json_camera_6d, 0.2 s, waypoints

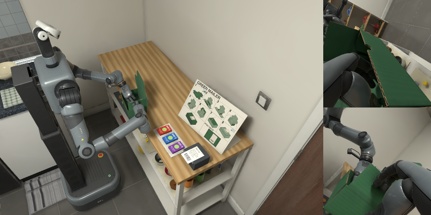R -166 18 1606, -10 1 99, -25 -97 -2, 55, tips 17 11 124, 27 81 125, 6 83 125, -13 40 67. L -224 -50 1781, 41 54 74, -37 -64 67, 31, tips 16 -23 123, 26 -70 125, 6 -71 124, -13 -40 67. Base. Camera 2113, 0 -70 -71
{"right": {"position": [-0.166, 0.018, 1.606], "rotation": [-0.963, 0.249, -0.100, -0.248, -0.968, -0.020], "gripper": 0.055, "thumb": [0.017, 0.011, 0.124], "index": [0.027, 0.081, 0.125], "middle": [0.006, 0.083, 0.125], "ring": [-0.013, 0.040, 0.067]}, "left": {"position": [-0.224, -0.050, 1.781], "rotation": [-0.834, 0.547, 0.067, -0.368, -0.643, 0.672], "gripper": 0.031, "thumb": [0.016, -0.023, 0.123], "index": [0.026, -0.070, 0.125], "middle": [0.006, -0.071, 0.124], "ring": [-0.013, -0.040, 0.067]}, "base": [0.000, 0.000, 0.000]}

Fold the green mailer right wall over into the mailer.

{"right": {"position": [-0.174, 0.002, 1.629], "rotation": [-0.950, 0.281, -0.134, -0.281, -0.960, -0.020], "gripper": 0.069, "thumb": [0.017, 0.006, 0.124], "index": [0.028, 0.090, 0.125], "middle": [0.006, 0.087, 0.125], "ring": [-0.013, 0.040, 0.067]}, "left": {"position": [-0.225, -0.042, 1.791], "rotation": [-0.843, 0.534, 0.063, -0.367, -0.658, 0.658], "gripper": 0.038, "thumb": [0.016, -0.023, 0.123], "index": [0.027, -0.084, 0.127], "middle": [0.006, -0.070, 0.124], "ring": [-0.013, -0.040, 0.067]}, "base": [0.000, 0.000, 0.000]}
